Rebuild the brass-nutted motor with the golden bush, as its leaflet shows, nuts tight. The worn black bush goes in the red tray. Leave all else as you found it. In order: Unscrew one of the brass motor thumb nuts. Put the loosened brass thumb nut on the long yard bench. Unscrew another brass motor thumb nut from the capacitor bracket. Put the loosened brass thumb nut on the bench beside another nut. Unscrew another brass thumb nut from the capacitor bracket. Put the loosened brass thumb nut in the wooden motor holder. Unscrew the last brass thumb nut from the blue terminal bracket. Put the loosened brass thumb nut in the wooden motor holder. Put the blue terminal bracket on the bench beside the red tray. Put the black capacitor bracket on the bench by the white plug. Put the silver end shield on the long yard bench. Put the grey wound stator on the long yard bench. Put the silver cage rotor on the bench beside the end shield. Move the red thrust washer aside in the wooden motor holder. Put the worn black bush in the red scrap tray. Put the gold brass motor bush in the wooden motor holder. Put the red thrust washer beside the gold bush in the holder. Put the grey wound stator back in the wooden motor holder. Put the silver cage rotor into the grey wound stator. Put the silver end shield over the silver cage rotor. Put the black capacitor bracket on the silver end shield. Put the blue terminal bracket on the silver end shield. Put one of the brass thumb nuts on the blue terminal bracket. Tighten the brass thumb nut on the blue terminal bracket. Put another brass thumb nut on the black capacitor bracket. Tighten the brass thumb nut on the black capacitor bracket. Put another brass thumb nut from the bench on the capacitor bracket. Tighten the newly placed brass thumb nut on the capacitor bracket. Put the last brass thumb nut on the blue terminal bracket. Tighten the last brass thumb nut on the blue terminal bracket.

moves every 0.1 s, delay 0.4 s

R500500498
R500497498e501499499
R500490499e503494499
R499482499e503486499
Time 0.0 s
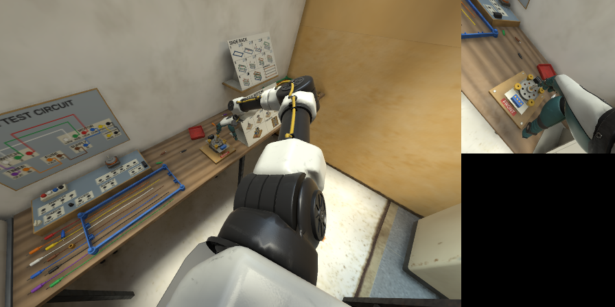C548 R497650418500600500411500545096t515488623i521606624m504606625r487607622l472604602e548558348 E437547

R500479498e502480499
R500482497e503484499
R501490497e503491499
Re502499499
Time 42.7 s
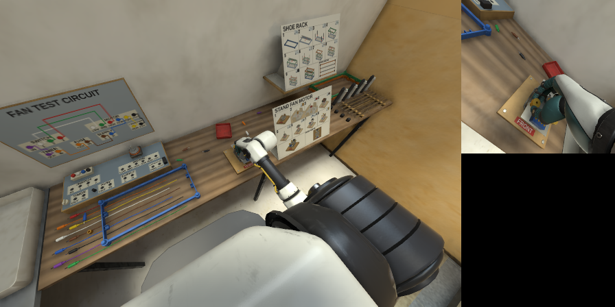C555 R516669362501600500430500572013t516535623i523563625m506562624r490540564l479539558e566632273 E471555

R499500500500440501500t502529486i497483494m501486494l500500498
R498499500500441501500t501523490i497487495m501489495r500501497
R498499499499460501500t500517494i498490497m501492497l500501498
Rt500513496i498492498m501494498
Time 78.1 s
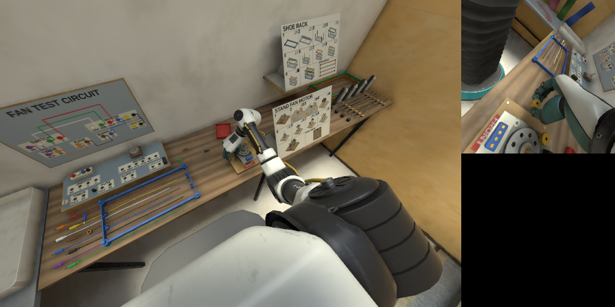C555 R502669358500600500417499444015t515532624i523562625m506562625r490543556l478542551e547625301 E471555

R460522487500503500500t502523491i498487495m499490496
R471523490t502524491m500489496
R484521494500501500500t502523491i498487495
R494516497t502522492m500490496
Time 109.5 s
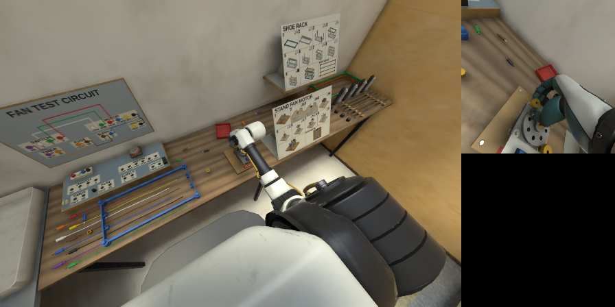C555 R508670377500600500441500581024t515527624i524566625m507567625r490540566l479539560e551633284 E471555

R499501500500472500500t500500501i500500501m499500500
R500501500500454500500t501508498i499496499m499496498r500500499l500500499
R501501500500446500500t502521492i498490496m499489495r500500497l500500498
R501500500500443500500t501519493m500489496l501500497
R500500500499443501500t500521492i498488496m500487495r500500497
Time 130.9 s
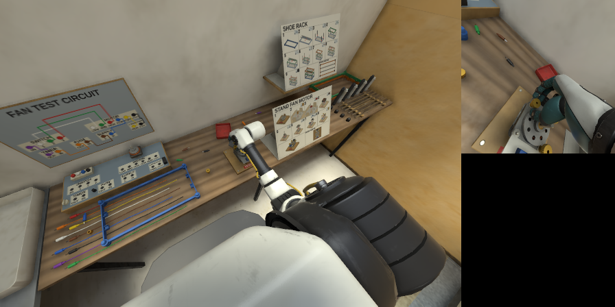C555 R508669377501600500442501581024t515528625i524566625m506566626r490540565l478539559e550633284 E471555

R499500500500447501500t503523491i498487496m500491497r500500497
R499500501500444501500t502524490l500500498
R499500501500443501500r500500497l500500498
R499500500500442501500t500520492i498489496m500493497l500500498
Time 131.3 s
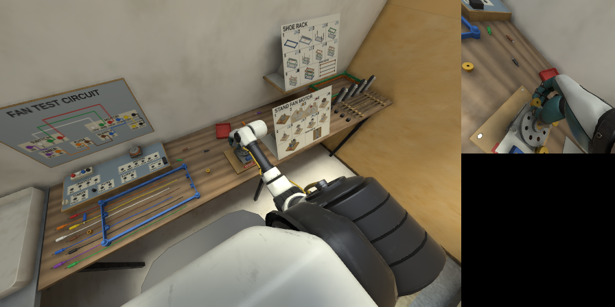C555 R508670377501600499427501568011t515535623i524563625m505560623r490540563l479539557e552632286 E471555

R499500500499443501500t499515494i498491497m500495498r500501497l500501498
R499500499499449500500t498512496i498493498m500496499l500501498
R499500499500454500500t498510497i498492498m500497499l500501498
R499500499500460500500r499501498
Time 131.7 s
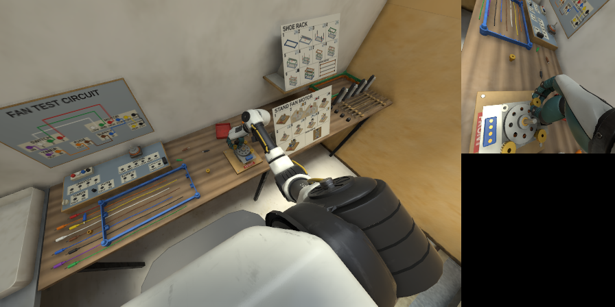C555 R508670377501600501400501498011t517535623i524563625m506560624r490540560l479539554e553623302 E471555

R499500498499475499500t498510497l500501499
Rt498509497r499501499
R500500499500498499500i498493498r500502499
R500500499m501497499
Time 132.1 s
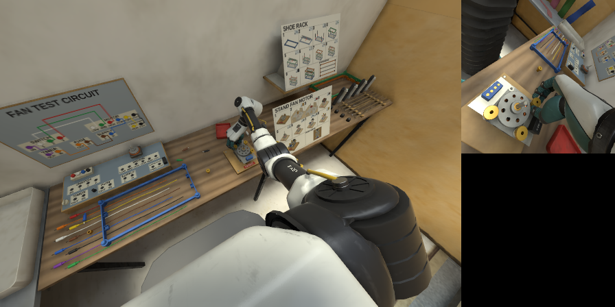C555 R508670377499600501423500436012t517535623i524564625m506561624r491541557l479541552e538612317 E471555

Rt499508497i499494498
R500500499500501500500t500504499i500497499m500499499r500499500
R500500499500502500500t500499500i501500500m499500500
R500501499500513500500t500498500i500503500m499503500
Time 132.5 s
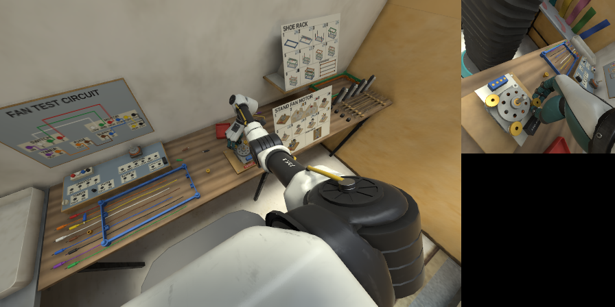C555 R508670377500600500434500425013t515534624i524563625m506561624r490543556l478541551e531606322 E471555

R500501499500528500500t500497500i500503500m500503500
R501501498500539500500
R501500498500547500500t500498500r500500501
R499500498500554500500i500499500
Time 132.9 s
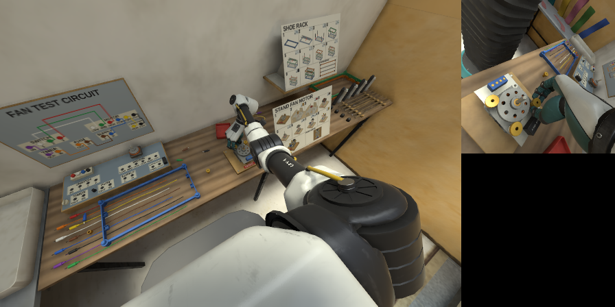C555 R508669377500600500432500427015t516533624i525564625m505562625r490542556l478542551e531606321 E471555

R498500498500557500500
R498501498501557500500
R499501498501556500500l500500501
R499501498501556500500t500499500i499501500m500501500r500499502l500499501
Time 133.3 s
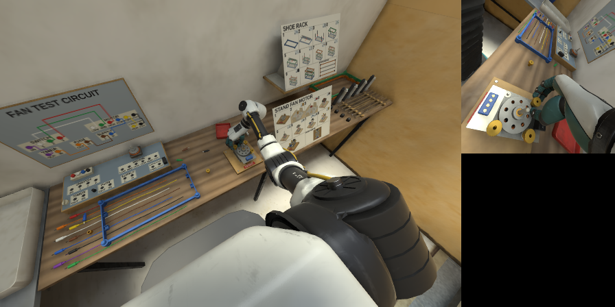C555 R509670377501600500403501474021t515530624i525566625m506565625r490542556l478542551e545617312 E471555

R498500499501554500500t500498500l501497503
R498500499502538500500t500498501r500499506l501497503
Rm501501501l501499505
Rr500499504l500501504
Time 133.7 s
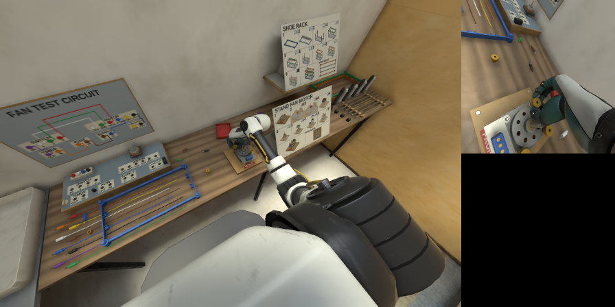C555 R508670377501600499413502549020t515530624i524565625m506565624r490542557l478541552e555627295 E471555

R500501500500500500500r500500502l500501503
Rr500500502l500500502
Rr500500502
Rt500504500i500495500m500495500r500500502l500500501
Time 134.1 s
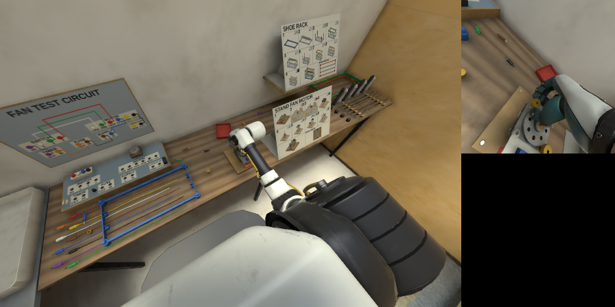C555 R508669377500600500441500581024t515528624i524566625m506566625r490540563l479539556e551633284 E471555

hold
R499501500500489500500t500506499i500498500m500497499
R499501500500469500500t501518494i499493497m499493496r500500498l501500498
R500501500500452500500t500501500i500498500m500499500r499500500l501500500
R500500500500445500500t500501500i500498500
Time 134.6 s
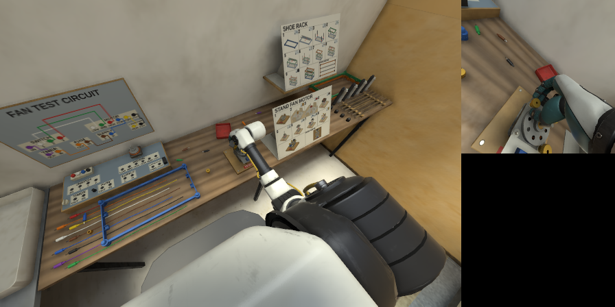C555 R508669377500600500441500581022t515528625i524566625m507566626r490540565l478539559e551633284 E471555

R500500500500444500500t500509497i499493498m500496499r500500499l500500499
R500500500499443501500t501520493i498489496m500491496r500500497l500500497
R500500500499442501500t501516495i498491497m500493497
R499499500500445501500t500512496i499492498m500495498r500500497l501501497
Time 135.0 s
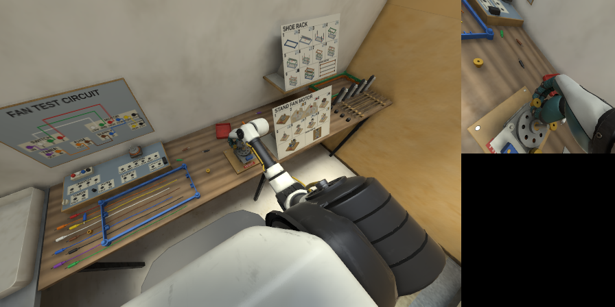C555 R508670377501600500417501555014t516533624i524563625m506561624r490540565l479539558e555629291 E471555

R499500500500450500500t500510497r500500497
R499500500500455500500t500509497i499493498m500496498l501501498
R499499499500467500500t499507497i499494498r500501497l500500498
R500499498500483500500t499506499i499495499m500497499l500500498
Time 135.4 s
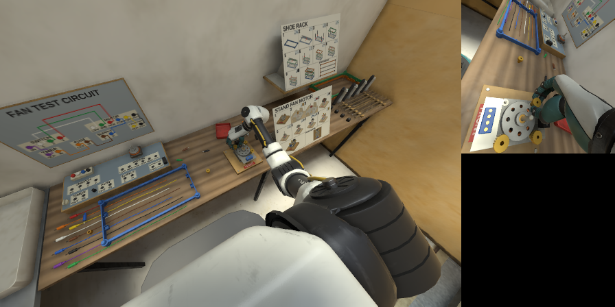C555 R508670377501600500402501481012t516534624i524563625m506561625r490540563l479539556e549620308 E471555

Rt499506499r500501497l500500498
Rt500510497i498494498m500496498l500501498
R500500499t501508497i499495498m500496498r500501498
Rt501505498i499496499m500497499l500501499
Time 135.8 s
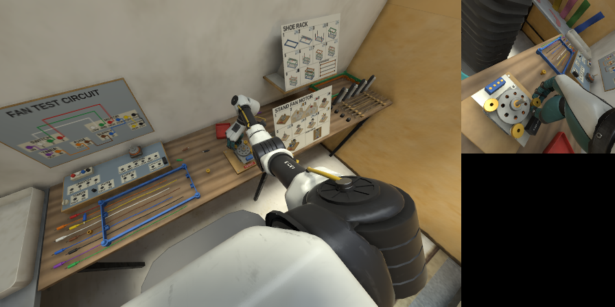C555 R508670377500600501430500428013t516534624i524563625m506561625r490540560l479540554e533607321 E471555

Rt501503499i499497499m500498499r500502500
Ri499497499r500501500
R500500499500501500500t500501500i500499500m500499500r500499500
R500500500500505500500t500499500i500501500m500501500r500499500
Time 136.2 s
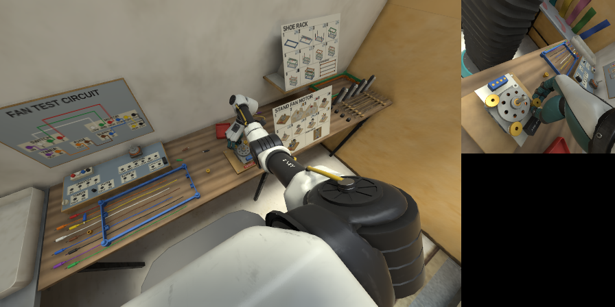C555 R508670377500600501434500425014t515533624i524563625m506562625r490542557l478541551e531606321 E471555

R500500500500519499500t500497500i500503500m500503500
R500500499500533499500m500503500
R500501498500542500500
R500501498501550501500m500501500
R499501497501555501500
R499500497500557501500
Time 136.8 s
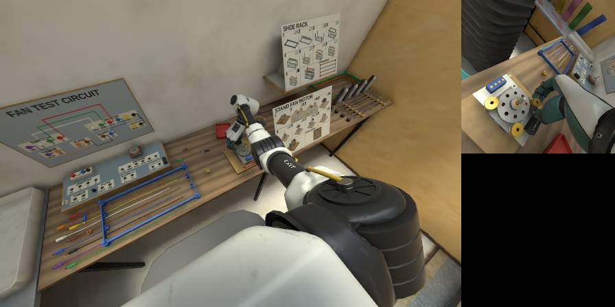C555 R508670377501600500426501433018t515532624i524565626m506564625r490541557l478541551e534608320 E471555

R499500498500558501500
R499501499501557500500t500499500r500499502l501498502
R498501498501556500500t500498500r500499504l501498503
R497500498501548500500m500501500r500499504l500498505
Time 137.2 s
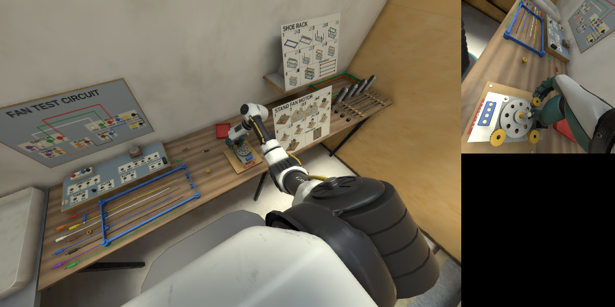C555 R508670377501600500400501491021t515530624i524566626m506565625r490541557l478541551e550621306 E471555

R498500499501529500500
Rr500500502l500499503
Rr500500502l501500502
hold
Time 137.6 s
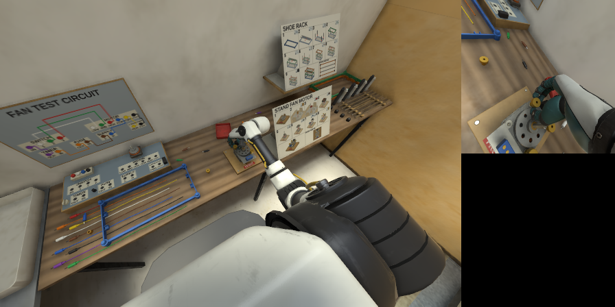C555 R508669377501600499423501563022t514529624i524566626m506565625r490541559l479540553e554630289 E471555

Rr500500502l501500502
Rt501502500i500496500m500497500r500500503l500500502
Rt501503500i500495500m500495500
R499501499500498500500t500503501
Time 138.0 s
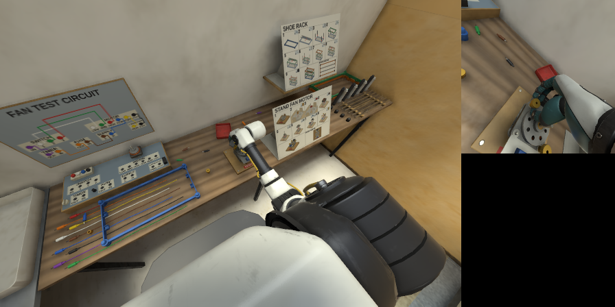C555 R508669377500600500441500581023t514528624i524566626m506566625r490540562l479539557e551632284 E471555

R499501499500482500500t500501500m500499500
R500501500500462500500t501513496i499493497m500496497r500500499l500501499
R501501500500448500500t502519493i498490496m500493496r500500497l501500497
R501500500500444500500
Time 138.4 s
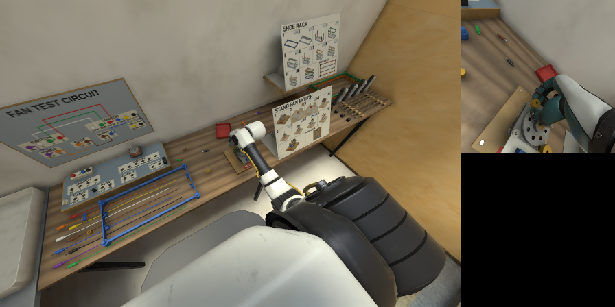C555 R508669377500600500441500581018t515530624i524563626m506563625r490540565l479539559e551632284 E471555

R500499500500443501500t501520492i498488496m499491496r500500497l501500497
R500499501500442501500t502525489i497485494m499488495r500500497
R500499501499442501500t503528487i497483493m499487494l500500498
R499499501499447500500t502526489i497484494r499500497l500500498
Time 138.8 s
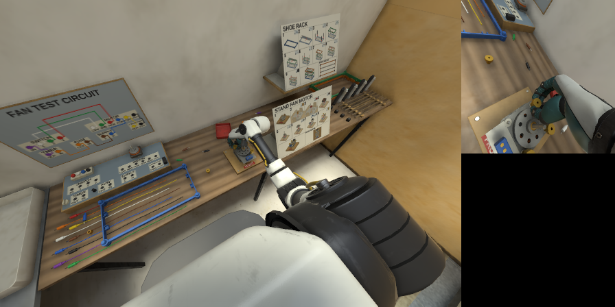C555 R508670377501600500409501540013t516534623i524562625m506561624r491540564l479539557e555628292 E471555

R499499500500452500500i497482494m500487495l500500498
R499499500500458500500t501523490i497484494m500489495r500501497l500501498
R499499499500472500500t500520492i498487495m501490496l500501498
Rt499515494i498489496m501493497r500501498
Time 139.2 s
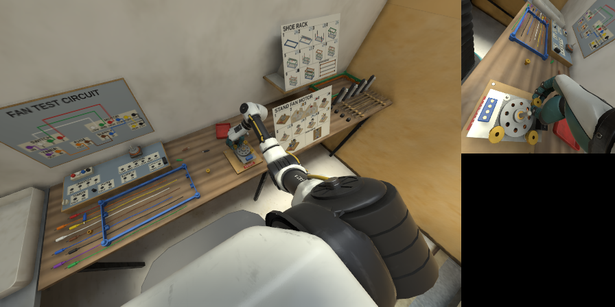C555 R508670377501600500406501465011t516535623i524562625m505561624r491540560l479539555e547619309 E471555

Rt499512496i499491497m501495498r499501499l500501499
Rt499510497i499493498m500496499l500501499
Rt499509497r500501499l500501499
Rr500502499
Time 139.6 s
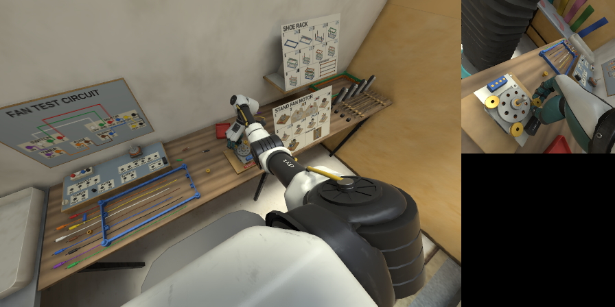C555 R508670377500600500433500426012t516534623i524561625m506560624r490541557l479540552e532607321 E471555

Rm500495498
R500499500t500512496i498492497m500494497
Rt501514496i498490497m500492497
Rt501516495
Ri498489496m499491496
